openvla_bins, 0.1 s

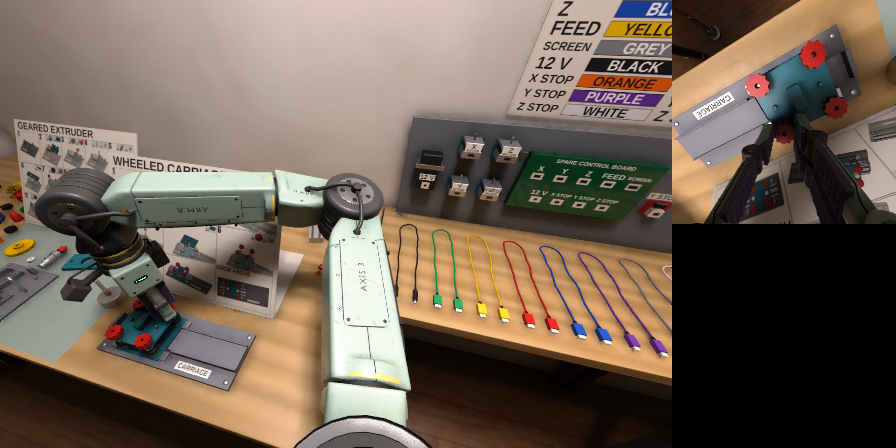R -330 158 500, 0 76 65, -74 -44 52, 23. Base. Camera 522, 0 -76 -65

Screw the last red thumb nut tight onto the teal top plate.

128 128 128 128 158 154 38 128 128 128
